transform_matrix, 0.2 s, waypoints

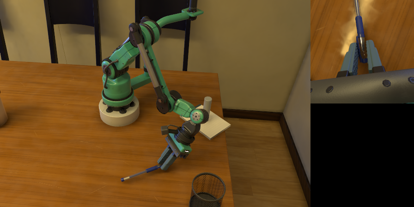R 296 -41 31, -15 -56 -81, -97 26 0, 14. Camera 687 -394 686, -60 49 -63, 63 78 0
matrix: -0.215 -0.965 -0.149 0.296 -0.785 0.262 -0.561 -0.041 0.581 -0.003 -0.814 0.031; gripper: 0.014

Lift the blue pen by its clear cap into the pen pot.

matrix: -0.265 -0.960 -0.095 0.299 -0.830 0.277 -0.485 -0.040 0.492 -0.049 -0.869 0.064; gripper: 0.000
